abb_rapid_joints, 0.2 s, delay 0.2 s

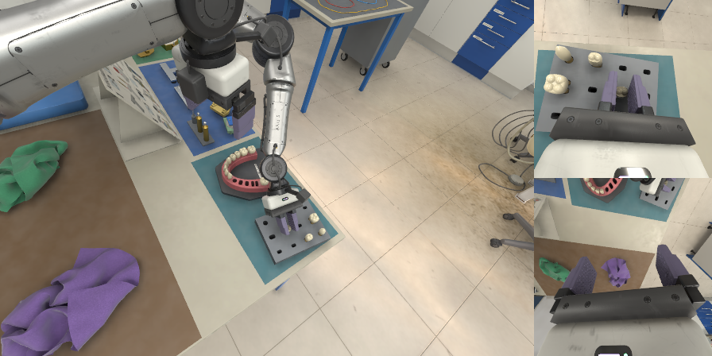R joints 92 12 -78 88 -88 96 -18, 519 39 400, 2 11 -99, 100 8 3, 94. L joints 73 23 -119 67 -4 -21 -72, 693 127 54, 75 -33 -58, -40 -92 0, 20. Torso joints 442. Base. Camera 761 -172 676, -29 50 -82, 75 65 13
T_ROB_R: MoveAbsJ [92.3,11.9,-78.3,88.3,-87.9,95.9,-17.8], vmax, fine, tool0;
T_ROB_R: g_MoveTo 94.0;
T_ROB_L: MoveAbsJ [72.8,22.8,-119.2,67.0,-3.9,-20.6,-72.4], vmax, fine, tool0;
T_ROB_L: g_MoveTo 19.9;
Set_torso [442.2];
Set_base [0.0,0.0,0.0];

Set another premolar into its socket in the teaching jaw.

T_ROB_R: MoveAbsJ [92.3,11.9,-78.3,88.2,-87.9,95.9,-17.8], vmax, fine, tool0;
T_ROB_L: MoveAbsJ [74.7,23.5,-120.4,69.2,-2.2,-21.4,-72.8], vmax, fine, tool0;
T_ROB_L: g_MoveTo 0.0;
